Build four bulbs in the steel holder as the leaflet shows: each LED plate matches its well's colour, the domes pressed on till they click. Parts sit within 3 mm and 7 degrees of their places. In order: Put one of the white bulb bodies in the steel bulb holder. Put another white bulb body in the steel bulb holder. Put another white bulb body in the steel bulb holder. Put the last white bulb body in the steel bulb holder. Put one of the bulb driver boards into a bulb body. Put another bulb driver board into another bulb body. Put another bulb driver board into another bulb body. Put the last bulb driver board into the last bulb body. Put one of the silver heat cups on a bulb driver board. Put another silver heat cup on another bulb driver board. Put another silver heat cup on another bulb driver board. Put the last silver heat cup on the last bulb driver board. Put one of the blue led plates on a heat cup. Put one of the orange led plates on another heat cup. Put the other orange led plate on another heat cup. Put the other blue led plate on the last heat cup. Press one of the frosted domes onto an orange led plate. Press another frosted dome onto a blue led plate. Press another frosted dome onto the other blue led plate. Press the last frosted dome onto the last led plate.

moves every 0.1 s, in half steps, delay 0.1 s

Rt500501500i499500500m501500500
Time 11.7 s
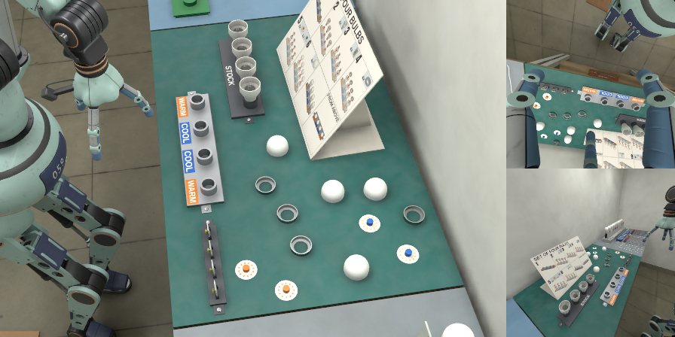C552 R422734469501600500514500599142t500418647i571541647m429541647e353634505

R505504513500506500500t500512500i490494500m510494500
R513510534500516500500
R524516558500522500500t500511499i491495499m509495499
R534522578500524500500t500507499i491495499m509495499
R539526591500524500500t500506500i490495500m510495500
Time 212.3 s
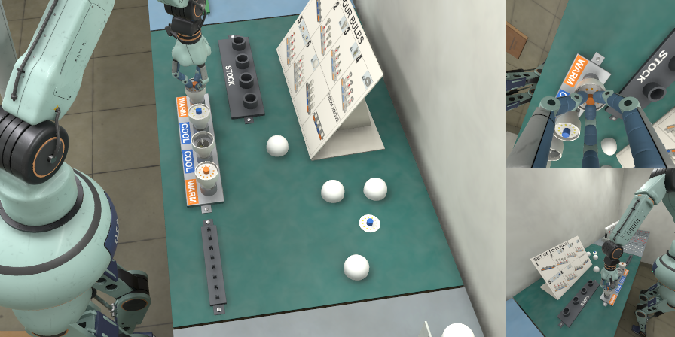C552 R456788554500600500599500517011t500486647i512506646m488507646e431659503

Rt500497500i503502500m497502500
Rt500497500
hold
hold
Rt500499500i501501500m499500500
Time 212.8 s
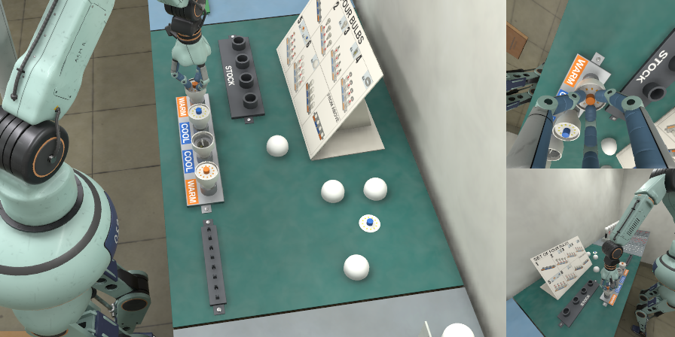C552 R456788554500600500599500517018t500483647i515508646m486508646e431659503

R500496500
R500478500m499500500
R504460495
R525464476
R552476454
R569488439
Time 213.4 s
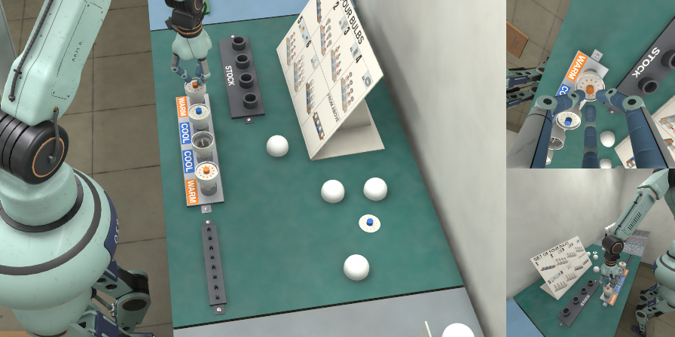C552 R458782551500600500599500517019t500482647i515509646m485508646e431655499

R576498432
R579502428
R579504428
R577508429
R577510429
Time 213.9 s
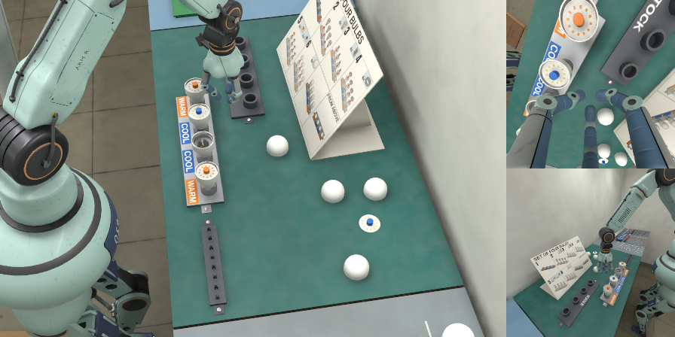C552 R479781533499600500598500517019t500482647i515509646m485509646e441654488

R579510428
R577510429
R578512431
R576514432
R578514431
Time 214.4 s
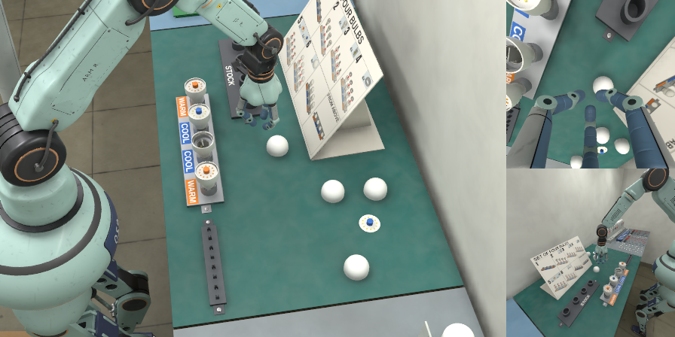C552 R500784513499600500598501517019t500482647i515509646m485509646e452658479

R577516429
R577516429
R576516432
R578518431
R578518431499502498500
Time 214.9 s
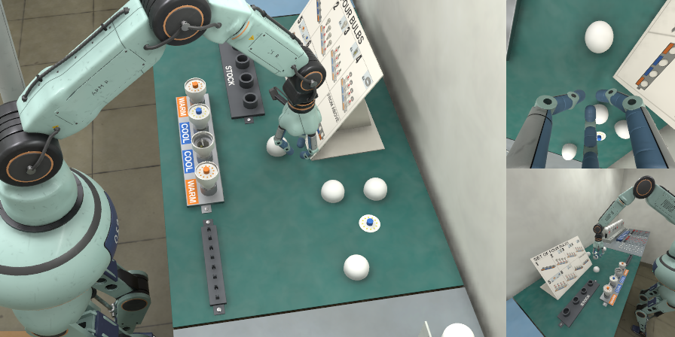C552 R522788494499600500598501517019t500482647i515509646m485509646e464666469

R577520429
R577522429
R577522429
R576524432
R574528433
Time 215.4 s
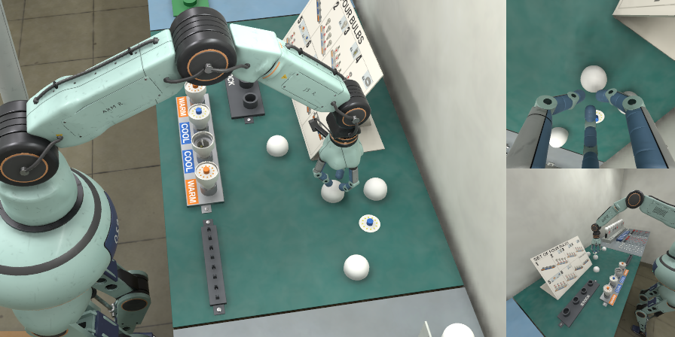C552 R544793475499600500599500517019t500482647i515509646m485509646e475680459

R572532437
R553532453
R533530469
R515516486499500498500
R505506497
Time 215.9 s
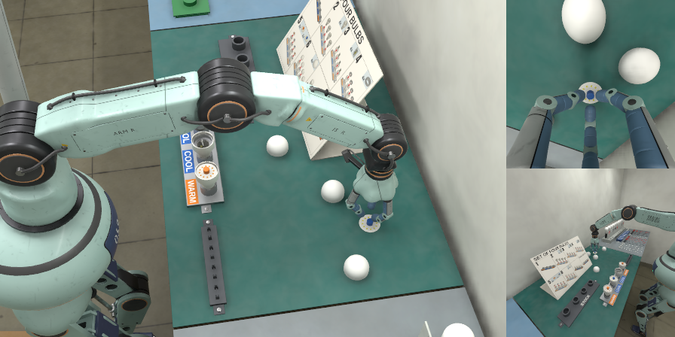C552 R560801460500600500599500517019t500482647i515509646m485509646e483701452

hold
hold
hold
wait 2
R499504498
R498510497
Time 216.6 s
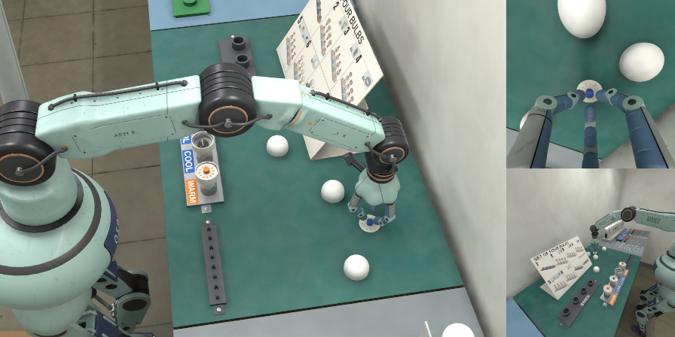C552 R561802459500600500599500517019t500482647i515509646m485509646e483702451

R498512497
R501514497
R502518499
R500520500
R500512500
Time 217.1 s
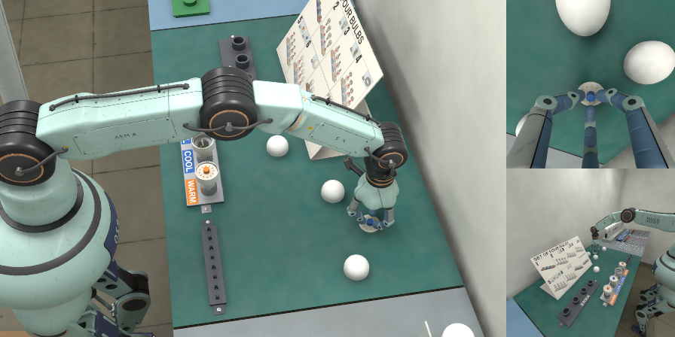C552 R560806459500600500599500517019t500482647i515509646m485509646e483704451

hold
hold
R500502500t500505500i496498500m504498500
hold
Rt500505500i496498500m504498500
Rt500505500i496497500m504498500
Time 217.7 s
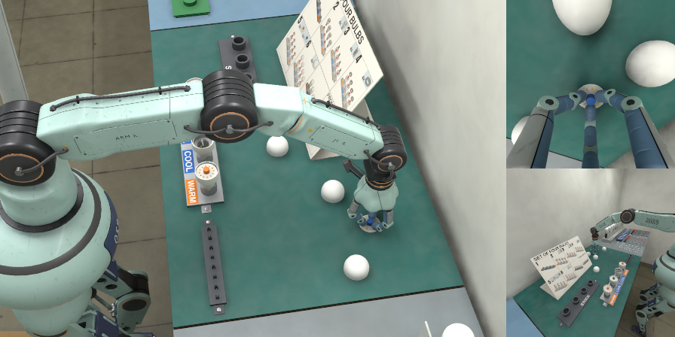C552 R560807459500600500599500517014t500485647i513508647m487507647e483706451

Rt500502499i498499499m502499499
R500502500t500505497i494496496m506496496
R500498500t500505496i493496495m507496495
R498478501i493496496m507496496
R493454504t500505498i494496497
R466440517m506497497
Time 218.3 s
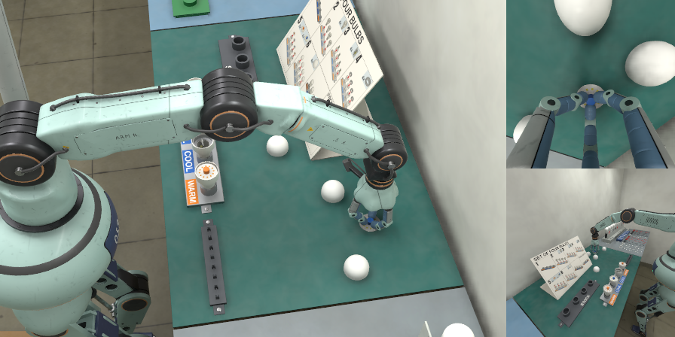C552 R560805459500600500599500517010t500487646i512507646m488506646e483703451

R438438532
R418446541
R410458544501500502500
R406464546
R406470546
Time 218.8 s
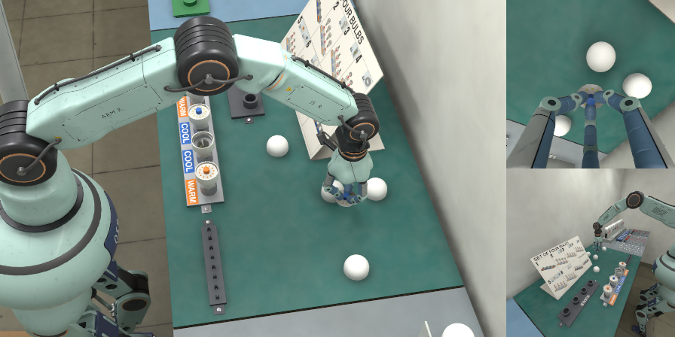C552 R543791467501600500599499517010t500487646i512507646m488506646e474677456

R404474547
R404478547
R404480547
R404482547
R405486548
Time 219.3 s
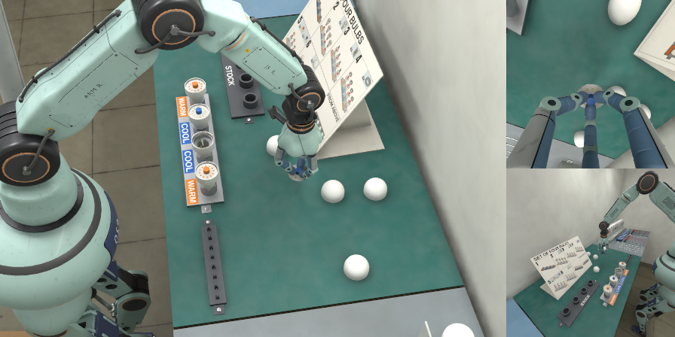C552 R517784480501600500599499517010t500487646i512507646m488506646e460658462

R404486549
R404488547
R403490548
R404494547
R403496548
